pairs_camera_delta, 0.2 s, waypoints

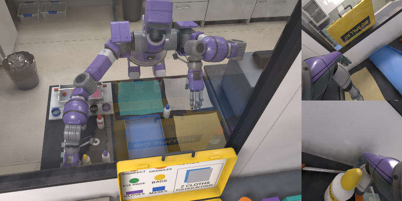R -338 350 1220, 1 69 72, -17 71 -68, 8, tips 18 31 106, 18 64 107, 6 44 74, -10 41 66. L 179 -17 1212, -5 64 76, -16 -76 63, 96, tips 15 12 123, 21 -106 124, 4 -106 125, -13 -107 122. Base. Camera 1169, 5 -64 -76

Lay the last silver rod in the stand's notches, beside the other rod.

R: position x=+0 y=+1 z=+0 grip=-7 thumb thumb_x=+0 thumb_y=+5 thumb_z=+0 index index_x=+0 index_y=-4 index_z=+0 middle middle_x=+0 middle_y=+0 middle_z=+1 ring ring_x=+0 ring_y=+0 ring_z=+0 | L: position x=+0 y=+0 z=+0
